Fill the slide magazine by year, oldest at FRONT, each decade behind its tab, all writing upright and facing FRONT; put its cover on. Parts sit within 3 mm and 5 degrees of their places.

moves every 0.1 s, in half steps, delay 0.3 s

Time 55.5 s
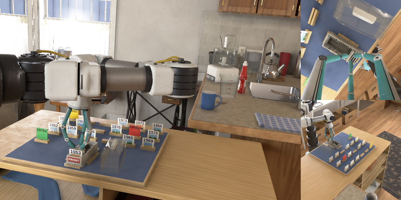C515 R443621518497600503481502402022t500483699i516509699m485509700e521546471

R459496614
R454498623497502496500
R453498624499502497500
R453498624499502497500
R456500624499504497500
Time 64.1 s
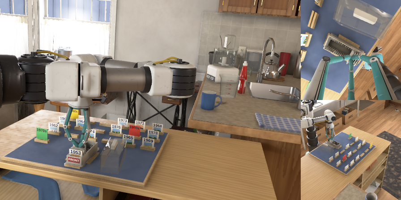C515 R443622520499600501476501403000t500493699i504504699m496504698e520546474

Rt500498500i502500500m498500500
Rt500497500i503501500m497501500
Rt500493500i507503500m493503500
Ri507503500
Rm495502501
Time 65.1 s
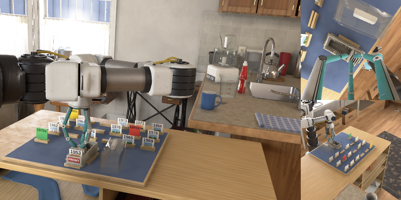C515 R443622520499600501476501403020t500483699i514508699m486508699e520546474

R469476568
R456484597
R448492617
R443498628501498498500
R443498631501498498500
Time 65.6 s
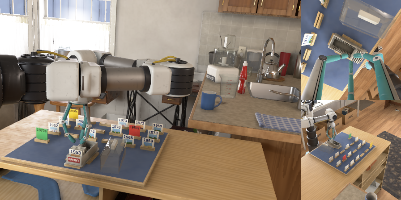C515 R440618526499600501476500403021t500483699i514508700m486508700e516546483

R443498631
R444498629
R443498628
R443498628503498499500e416500587
R443498628e409496584
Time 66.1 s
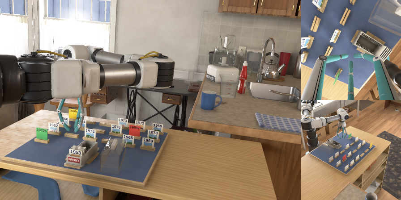C515 R429618553499600500477499403021t500483699i514508700m486508700e502547507

R444496629
R444496629503500499500
R447498619
R452502606
R464508583503500499500
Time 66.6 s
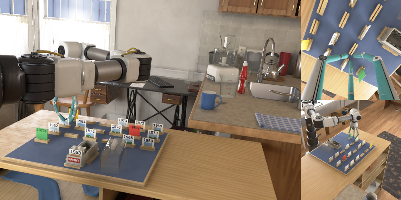C515 R418619578500600499478499402021t500483699i514508700m486508700e486547521

R476516555
R487518529
R494514511
hold
hold
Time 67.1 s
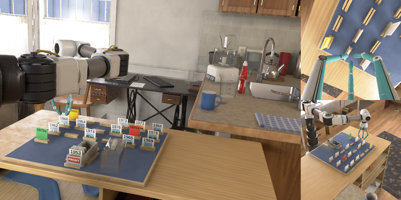C515 R408621600500600499478499402021t500483699i514508700m486508700e466548533

hold
hold
R499496497
R499498497t500503500i497498500m503498500
R499508497t500505500i495497500m505497500
R500516496500502500500t500505500i495497500
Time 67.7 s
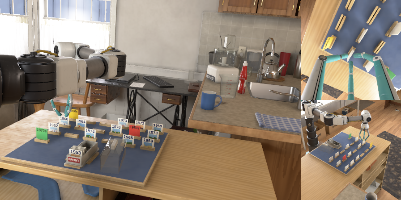C515 R408622601500600500478500402021t500483699i514508700m486508700e466548533

R502520496t500505500i495497500m505497500
R502514496t500505500i495497500m505497500
Rt500505500i495497500m505497500
R499502497t500500499i500499500m505497500
Rt500505498i495496497m505496497
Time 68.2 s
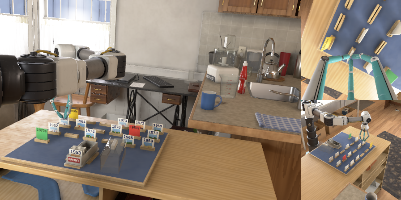C515 R408625601500600500477500403006t500490700i508504700m492505700e466549533

Rt500510496i488492494m511493494
Rt500515494i482489491m515490491
R500492496
R498472495i484490492m514490493
R499446493t500513496
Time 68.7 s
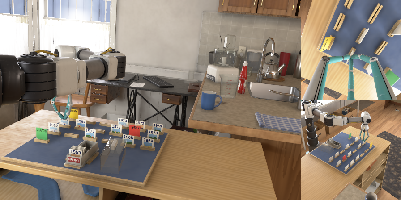C515 R408626601500600500477500403000t500492699i505503699m496503699e466549533

R506416480
R516402461
R532422426t500513495i484490492m516490492
R547454396499500502500
R558482375500500504500
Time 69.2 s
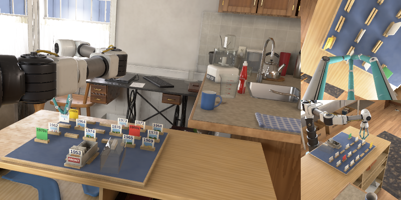C515 R408617600500600500477500403000t500492699i504503699m496503699e467547532

R562492368499500506500
R562498363500500509500
R562498363500500509500
R561500365501500512500
R561498365502500510500
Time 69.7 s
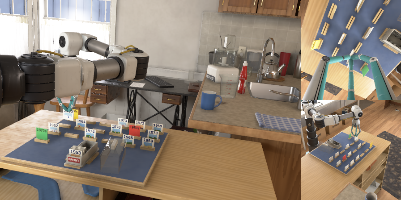C515 R420610576497600502477501403000t500492699i504503699m496503699e491546518

R561498365500498509500
R561498365500498509500e582506369
R560498367e573512364
R557500369e562516363
R550504382e550512373
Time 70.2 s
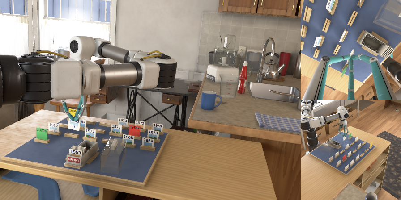C515 R433610548490599503477501403000t500492699i504503699m496503699e511546493

R543510400497500501500e535506390
R529518432e521504421
R517524459e513506448
R506522480e508504472
R501514494
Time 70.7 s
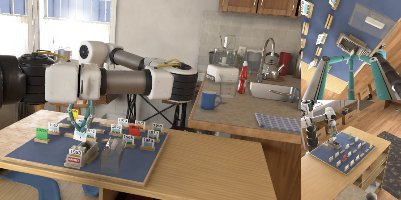C515 R444611526488599503477501403000t500492699i504503699m496503699e522548469

hold
hold
hold
hold
R497500496
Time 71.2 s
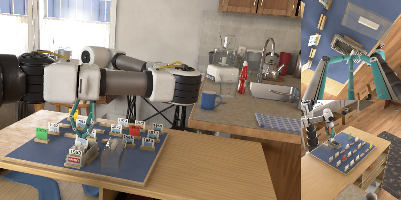C515 R445615524488599503477500403000t500492699i504503699m496503699e522548466

R497502494503502499500
R496506491504504497500
R496508491
R497510494
R500510496
R505506496
R504504497501500498500
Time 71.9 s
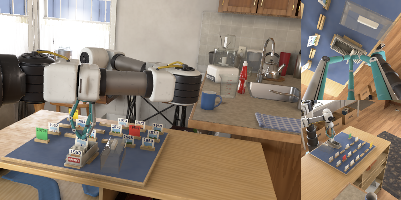C515 R445616523489599504476501403000t500492699i504503699m496503699e522548465

R501506498500500496500
R494508499499500493500
R491510500498500490500
R490510502498500487500
R490512502498500487500
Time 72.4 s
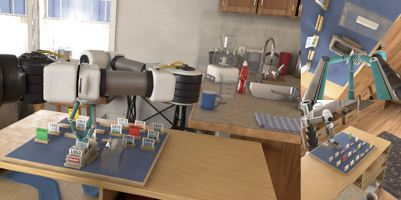C515 R445618523490599504476502403000t500492699i504503699m496503699e522548466

R490512502498500490500
R491512500498500490500
R492510498
R492506498498500495500
hold
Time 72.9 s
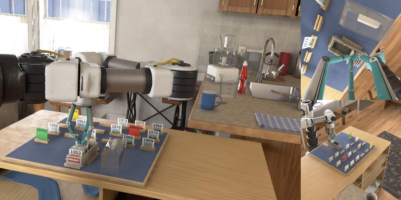C515 R444621523498600503476502403000t500492699i504503699m496503699e520547474

hold
R499498497
hold
hold
hold
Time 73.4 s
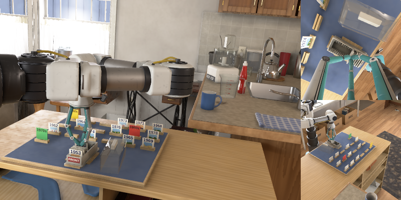C515 R444622523501600502476502403000t500492699i504503699m496503699e519546477

Rt500510496i487492494m512492494
Rt500504499i495497498m505497498
Rt500499500i501500500m499500500
Rt500499500i501500500m499500500
Rt500499500i501501500m499501500
Rt500498500i502501500m498501500
Rt500495500i505503500m495503500
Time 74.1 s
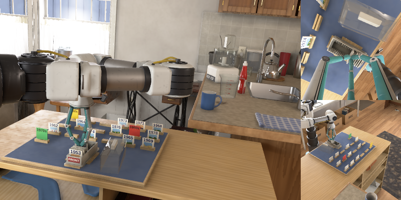C515 R444622523501600502476502403002t500491699i505504699m495504699e519546477

Rt500493500i507503500m492504500
Rt500496500i506503500
Rm496501500
hold
R499492497
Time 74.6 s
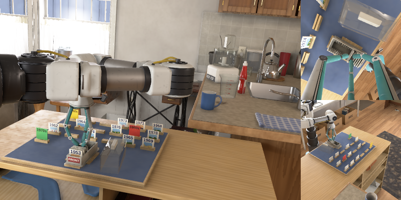C515 R444622523501600502476502403017t500484699i512508699m488508699e519546477

R498484499
R487476511
R473472531
R453478559
R437486582
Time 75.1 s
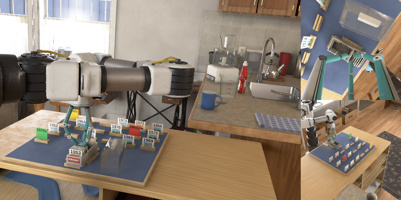C515 R444621523501600502476502403021t500483699i514509699m486509699e519546477

R425494596
R420496602500498500500
R419498604
R421496603499498502500
R421496603
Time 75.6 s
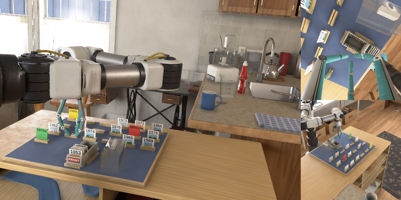C515 R431618540501600501476501403021t500483699i514509699m486509699e509546498

R421496603
R421496601502498501500
R422498599e418498570
R432502588
R442506576502500501500
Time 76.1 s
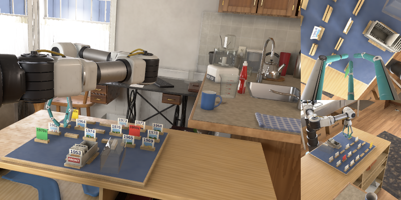C515 R416618560501600500477500403021t500483699i514509699m486509699e495547514

R459514553
R474522532
R487520511
R495512502
hold
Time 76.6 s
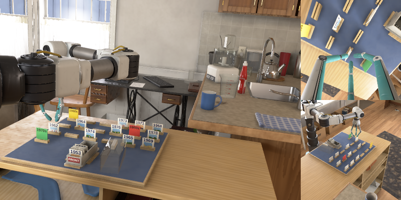C515 R403621577500600499478499403021t500483699i514509699m486509699e477547528

R499500497
hold
hold
hold
hold
hold
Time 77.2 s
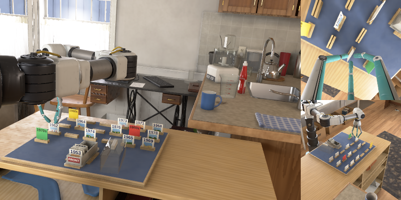C515 R402623578500600500478500403021t500483699i514509699m486509699e476548528

R500496496
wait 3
R500506496t500504500i496497500m504498500
R500514496
R500518496t500504500i496497500m504498500
R499514497t500504500i496498500m504498500
R499508497t500504500i496498500m503498500
Rt500504500i496498500m504498500
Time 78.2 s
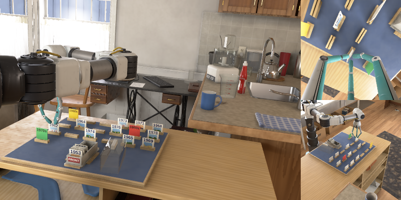C515 R403624577500600500478500403013t500487699i511506699m489507699e477548528

Rt500499500i496497500m504497500
Rt500499500i501500500
Rm504497500
R500494496t500505499i495497498m504497498
R500476496t500510497i487492495m509494495
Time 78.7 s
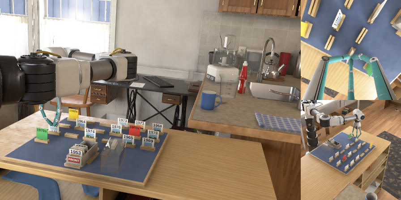C515 R402626578500600500478500403004t500490700i506504700m494504700e477549528

R500454496500502500500t500514495i481489492m515491492
R506422488m516491492
R517406475t500513495i483490492m516491492
R538418448
R561448421501500503500
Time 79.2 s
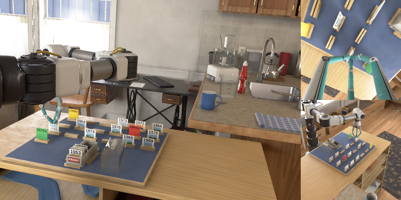C515 R403622577500600500477500403000t500492699i504503699m496503699e477548528

R578476401502500505500
R585492393501500507500
R587496390502500510500
R584498390501500512500
R584498390501498512500
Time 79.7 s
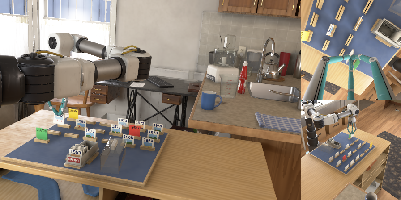C515 R415610563497600502477501403000t500492699i504503699m496503699e493546516

R584498390501498512500
R584498390e582508355
R582498394499500506500e569514353
R572502405
R559508420
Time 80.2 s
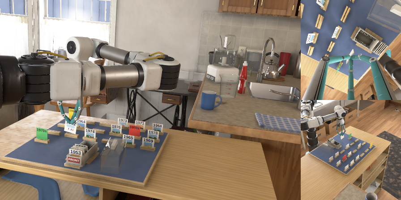C515 R433610541489599503477501403000t500492699i504503699m496503699e514546489

R540518444
R524524467
R510522485
R503514495
R499506497
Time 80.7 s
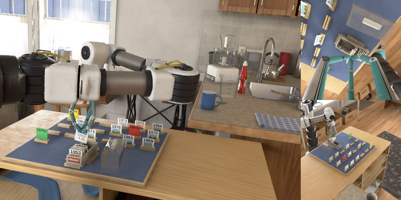C515 R445612526488599503477500403000t500492699i504503699m496503699e521548469

hold
hold
hold
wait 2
R498500499
hold
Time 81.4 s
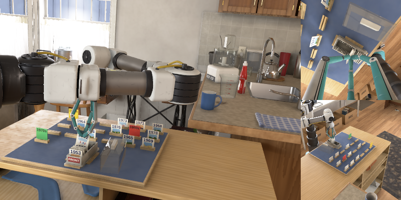C515 R445614525488599502477500403000t500492699i504503699m496503699e522548467

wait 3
R496498498501500498500
R494502495502498496500
R495506493501496494500
R495510493
R498510495
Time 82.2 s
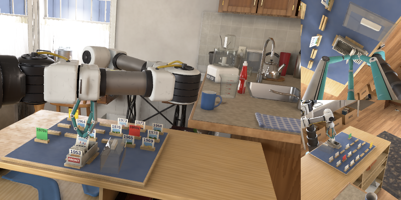C515 R445615525489599503478500403000t500492699i504503699m496503699e522548467

R502508496
R505504496
R504506497501500498500
R498508499499500493500
R494510499498500490500
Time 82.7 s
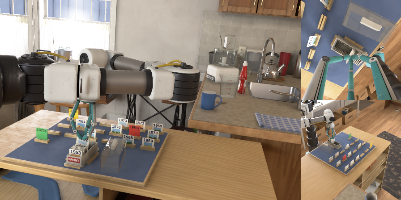C515 R446617525491600503479501402000t500492699i504503699m496503699e522547468

R489510499497500489500
R489510499497500489500
R489510499498500490500
R490510502498500490500
R491512500498500490500
